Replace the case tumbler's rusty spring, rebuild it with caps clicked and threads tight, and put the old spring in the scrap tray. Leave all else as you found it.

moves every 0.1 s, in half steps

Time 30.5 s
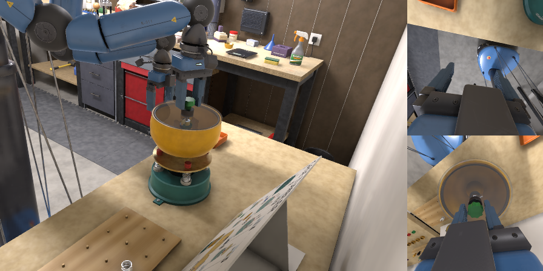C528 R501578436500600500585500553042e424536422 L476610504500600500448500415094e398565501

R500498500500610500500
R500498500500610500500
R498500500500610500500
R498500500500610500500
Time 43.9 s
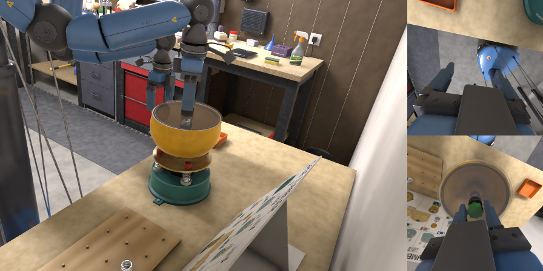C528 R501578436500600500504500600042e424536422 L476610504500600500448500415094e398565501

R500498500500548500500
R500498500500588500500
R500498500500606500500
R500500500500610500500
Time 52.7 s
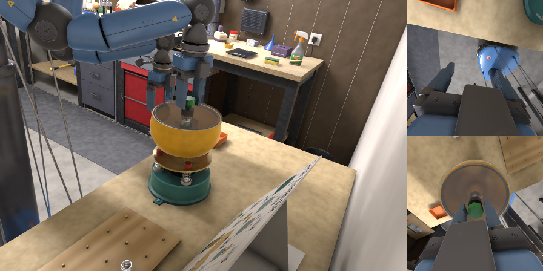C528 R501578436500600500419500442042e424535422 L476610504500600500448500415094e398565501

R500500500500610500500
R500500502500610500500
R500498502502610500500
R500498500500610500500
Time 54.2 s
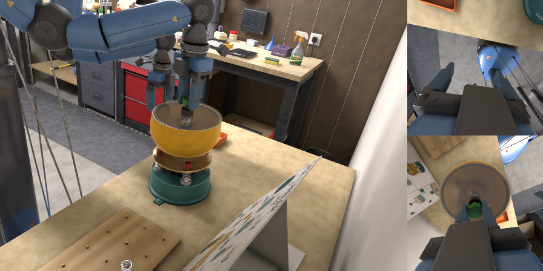C528 R501578436500600501432499573032e424535422 L476610504500600500448500415094e398565501

R500500500500408500500
R500500500500392500500
R500500500500392500500
R500500500500392500500
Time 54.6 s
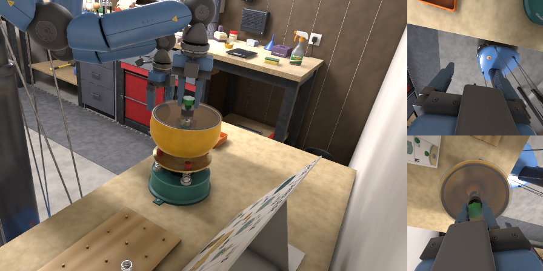C528 R501578436499600500400499496032e424535422 L476610504500600500448500415094e398565501

R500500500500390500500
R500500500500390500500
R500500500500390500500
R500500500500390500500
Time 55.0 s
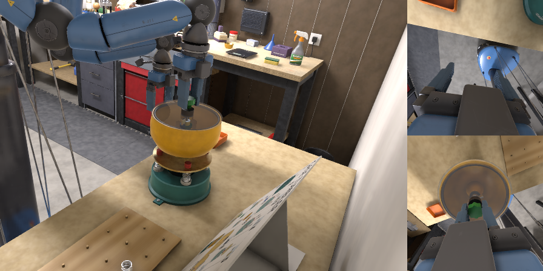C528 R501578436499600500437499422032e424535422 L476610504500600500448500415094e398565501

R500500500500392500500
R500500500500392500500
R500500500500390500500
R500500500500390500500
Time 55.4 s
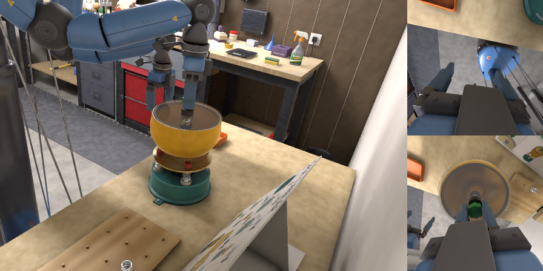C528 R501578436500600499515500401032e424535422 L476610504500600500448500415094e398565501

R500500500500392500500
R500500500500392500500
R500500500500390500500
R500500500500390500500
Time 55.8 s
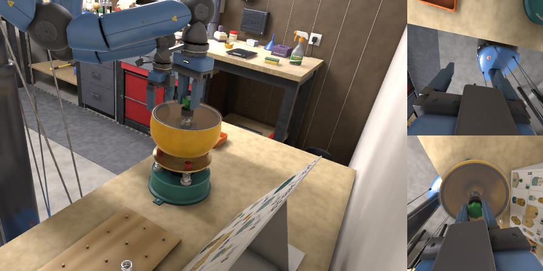C528 R501577436500600500583500445032e424535422 L476610504500600500448500415094e398565501

R500500500500392500500
R500500500500392500500
R500500500500390500500
R500500498500390500500
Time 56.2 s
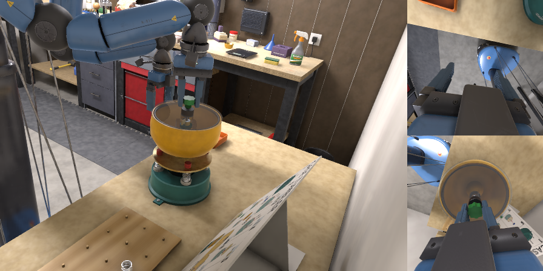C528 R501577436500600500597500525032e424536422 L476610504500600500448500415094e398565501

R500500498500390500500
R500500500500392500500
R500498500500400500500
R500496500500438500500
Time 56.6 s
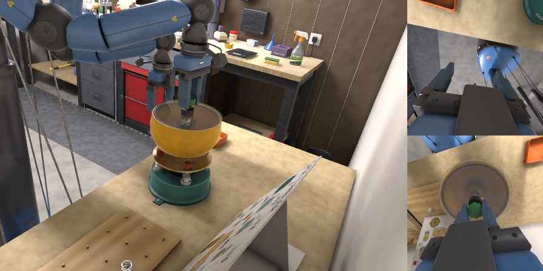C528 R501577436500600500553500585032e424536422 L476610504500600500448500415094e398565501

R500494500500478500500
R500494500
hold
hold
hold
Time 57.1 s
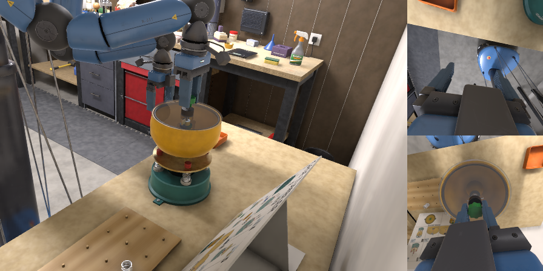C528 R501577436500600500550500587032e424535422 L476610504500600500448500415094e398565501

R500486500
R498472498500502498500
R496470491501514494500
R492478482502532492500 L500496498500500498460
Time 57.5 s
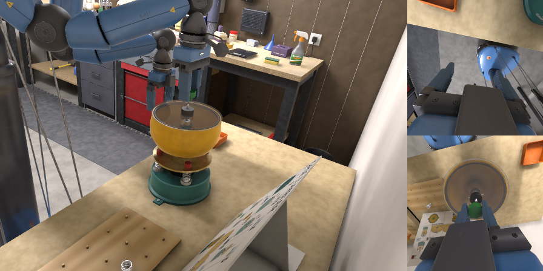C528 R501572434503600501556498583032e424536421 L477610504500600500448500415094e398565501

R484488468504558489500 L504484491499500494500
R476498456506578489500 L509468477497502487500
R474506450508586491500 L519444451492502480500
R474510450510586492500 L528424426487502473500
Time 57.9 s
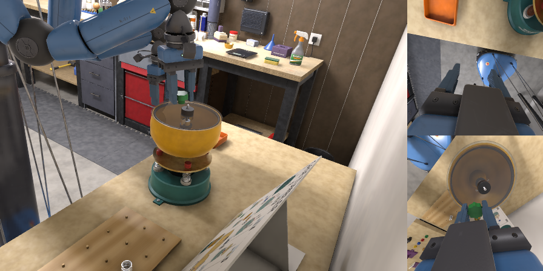C528 R497571426511599501589490545032e417543417 L479603499510600497447503415069e396565502

R474516450509588494500 L535418409483504472500
R473522452511588496500 L539420402481504474500
R475526452511588498500 L540424398481504475500
R475530452511586498500 L541430392480506477500
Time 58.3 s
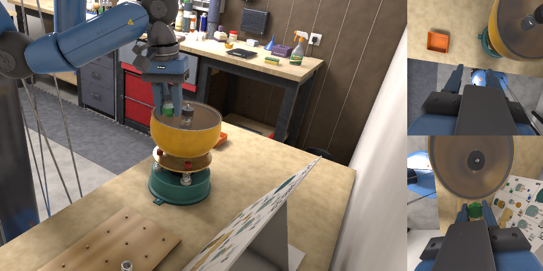C528 R490576414516599500594485470032e409550412 L488583475531593483445503416054e401566505

R474534450512586501500 L542436388481506482500
R472540449512588501500 L540440388483506484500
R470546449512588502500 L540450386486506487500
R470552449512588502500 L540462388490506490500
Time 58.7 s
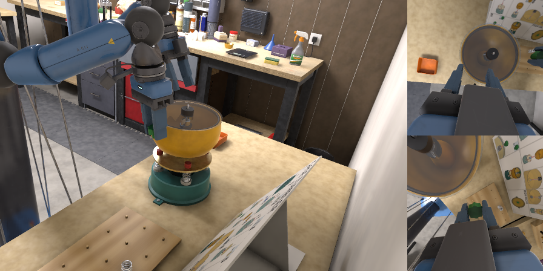C528 R484586402514599499555491417032e401555408 L497571450541587471442500419054e415566500

R472558449509588504500 L532480405
R471566451509586506500 L524494425498504500500
R469580453509586506500 L516506452
R471590455509586508500 L509512477502500502500
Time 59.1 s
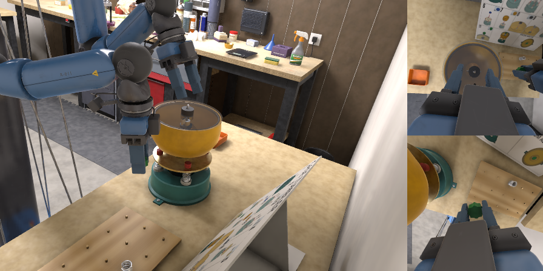C528 R477603391509600498491499400032e395558404 L502571435541586470440500420054e425565493

R472602459506578509500 L502508492
R477610464504564509500
R483608476502546509500
R489598485503528507500
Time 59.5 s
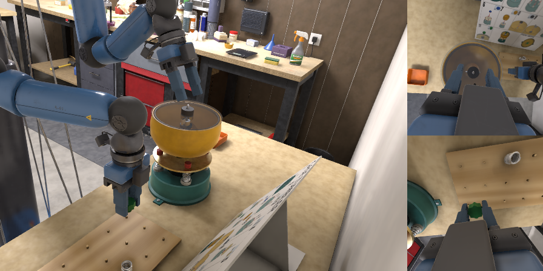C528 R473624385501600500452500412032e394558402 L502572435540587470440500420054e426565492

R495578493502512502500
R498558498500504500500
R500538500 L500500500
R500522502
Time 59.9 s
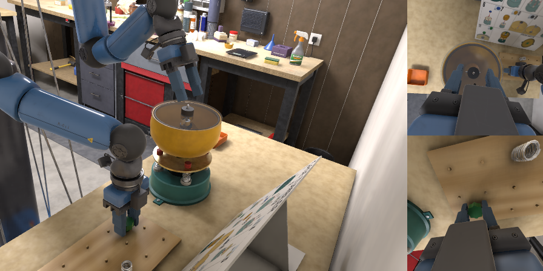C528 R472639384500600500447500415032e398556400 L502572435540587470440500420054e425565492

R498510502
hold
hold
hold
R500502500500500502520
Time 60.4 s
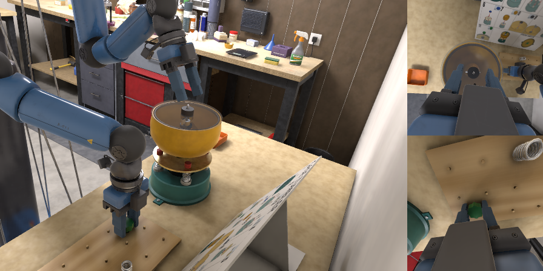C528 R472639384500600500447500415032e398556400 L502572435540587470440500420054e426565492

hold
hold
hold
hold
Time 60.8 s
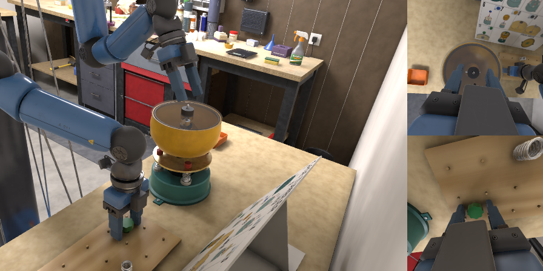C528 R472640384499600500447499415052e399556400 L502572435540587470440500420054e426565492

R500498500
R500492500 L500506502
R500482500 L500518500500502500500
R500472500 L500530500
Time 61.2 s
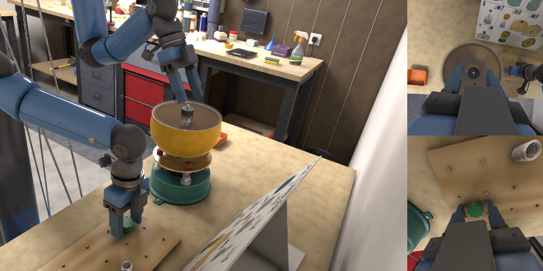C528 R473638384499600500447499415052e398556400 L502574435540587470440500420054e425565493

R498464502 L500536500
R498466502 L500532500
R500476500 L498524500
R500486500 L498514500
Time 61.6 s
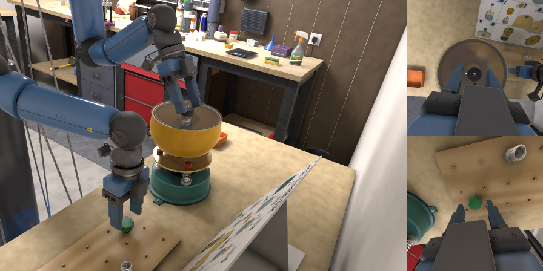C528 R472631384499600500447499415052e396557401 L502581435540587470440500420054e422566495

L500504500
R500500500
L500500500500500500460
L500500500500500500460
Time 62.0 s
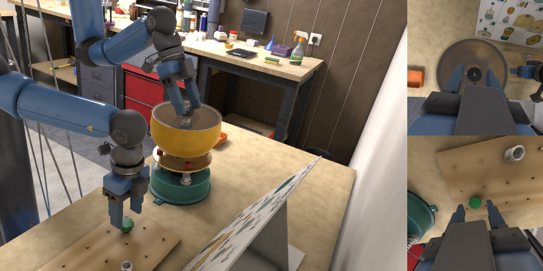C528 R472630384499600500447499415052e396557401 L502581435540587470440500420054e422566495

L500498500500500500460
L500498502500500500460
L500500502500500500466
hold
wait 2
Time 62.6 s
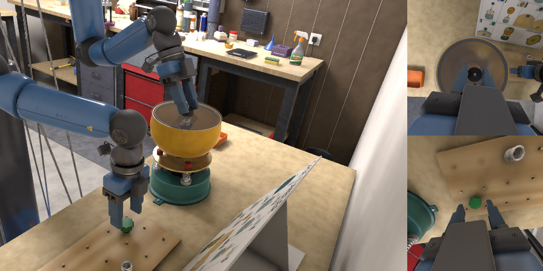C528 R472630384499600500447499415052e396557401 L503581435540587470440500420033e422566495

R502482500500500500490 L498484500
R506458501500502500500 L498468500
R517428508500508500500 L500446500
R529406516500516500500 L504434503
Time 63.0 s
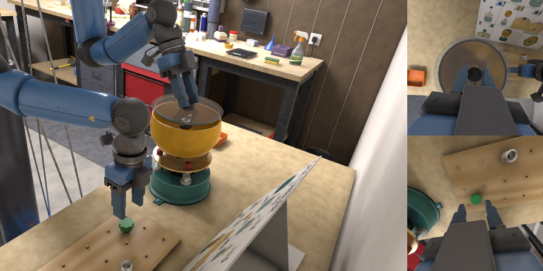C528 R474621384500600500445500417042e396557401 L502575435540587470440500420033e424565493

R544394526500526500500 L523434519500494500500
R552394533500532500500 L545446540500488502500
R558400545500538500500 L568470563502482502500
R558406553502542500500 L586496579502478502500
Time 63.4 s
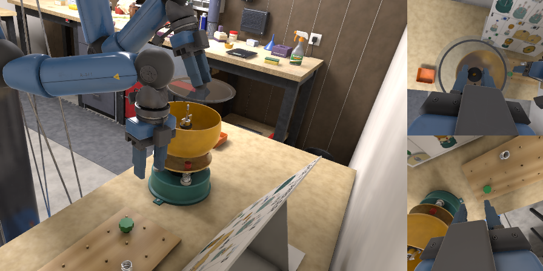C528 R485598392500600500426500432042e407551403 L511564443541587474446500416033e434563489

R558410563502548500500 L591520584502476500500
R554416575500552500500 L589538582502476500500
R547424586500556500500 L584552577500476500500
R540434594500560500500 L579562574500478498500
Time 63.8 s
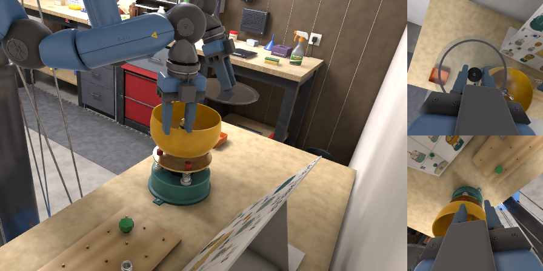C528 R496582406500600500408500461042e420541409 L529570459543588481460499408033e441562493

R528448598500560500500 L573572571500480498500
R518464598500556500500 L570580566500480498500
R506484587500546500500 L567586561500480498500
R500498569502536498500 L563590558500482498500
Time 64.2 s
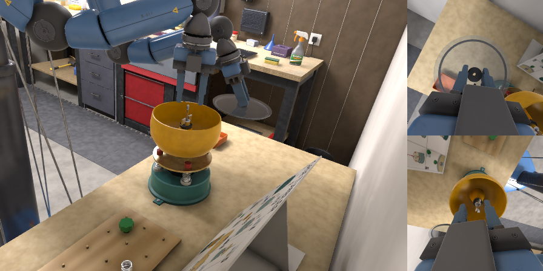C528 R502572429499600499400500507042e426534419 L547589476546588488477499403033e445561496

R497508544502522498500 L558596553501484496500
R495512522500510500500 L553600548501486496500
R496508507500504500500 L548604545500486498500
L543604540500488498500
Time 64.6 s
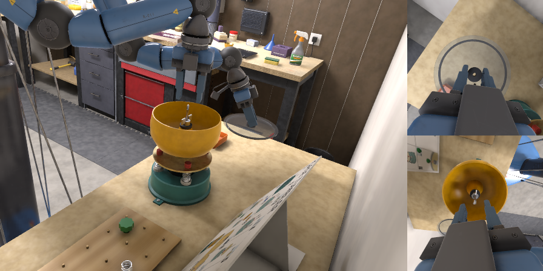C528 R501573436500600500402500518042e425535422 L560611488549587494488500401033e452558498

R500500498 L534604532500490498500
L526598524500492498500
L512578513
L502558502
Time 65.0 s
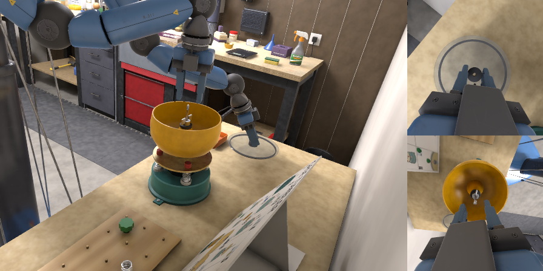C528 R501574436500600500402500518042e425535422 L566630493550587497494500400033e462552499

L496540499
L496522497
L496508499
L498502500
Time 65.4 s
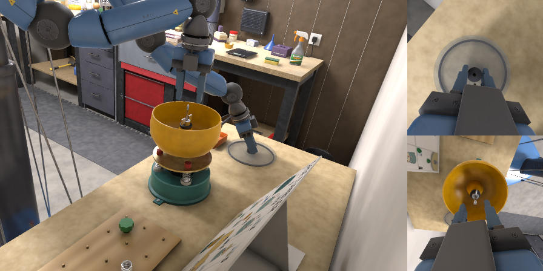C528 R501574436500600500402500518042e425535422 L566638493550587497494500400033e466550499

hold
hold
L500502500500500500521
hold
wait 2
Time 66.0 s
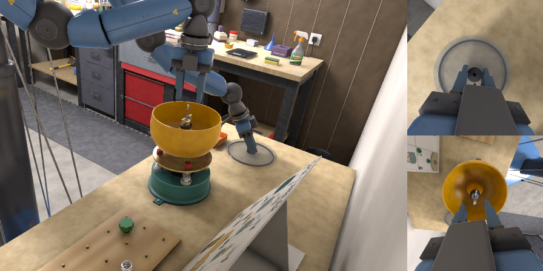C528 R501573436500600500402500518042e425535422 L566638493550587497494500400040e466549499

hold
hold
R500502500 L500498500
R500514502500502500500 L500484500
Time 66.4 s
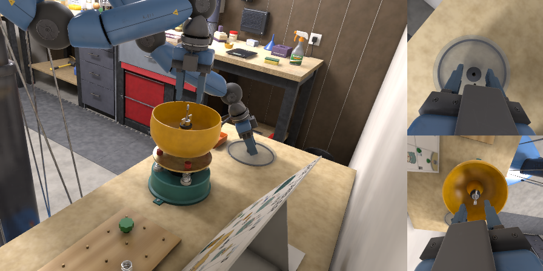C528 R501574436500600500402500518042e425535422 L566638493550587497494500400054e466549499

R500528502500504500500 L500468500
R500544500500506500500 L500466500
R498554500500506500500 L500472500
R498552500500504500500 L498486500
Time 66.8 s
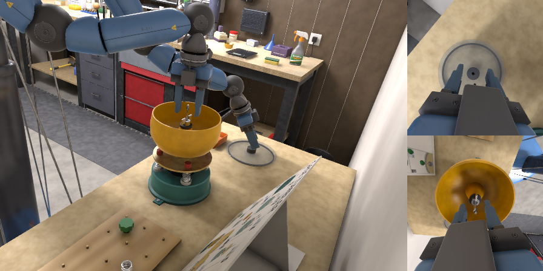C528 R501584436500600500402500522042e424536422 L566631493550587497494500400054e462552499

R500542500
R500530500
R500520500
L500498500
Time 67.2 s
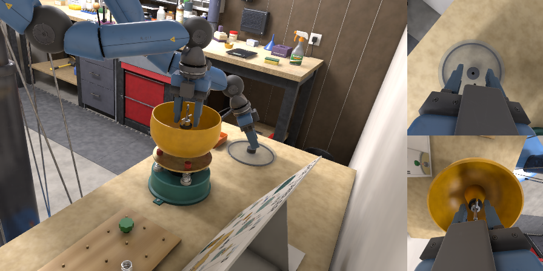C528 R501591436500600500403500522042e423537421 L566631493550587497494500400054e461552499

hold
hold
R498500500500500500460
R500500500500500500460
R500500500500500500460
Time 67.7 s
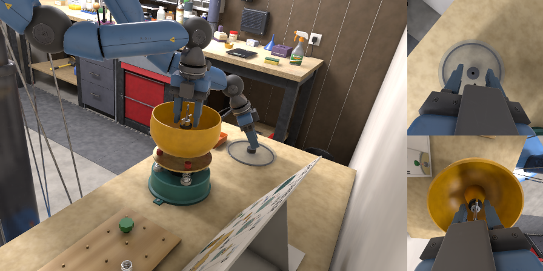C528 R501591436500600500403500522038e423537421 L566631493550587497494500400054e461552499

hold
R500500500500500500469
hold
hold
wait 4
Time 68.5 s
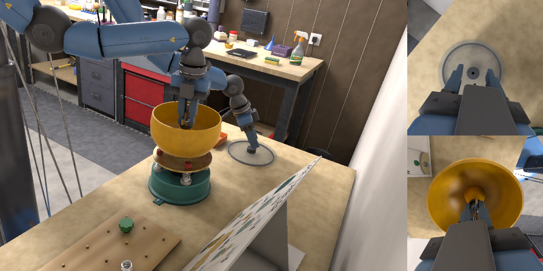C528 R501591436500600500402500522019e423537421 L566631493550587497494500400054e461552499

R500498500500456498500
R500498500500410498500
R500498500500394500500
R500498500500394500500
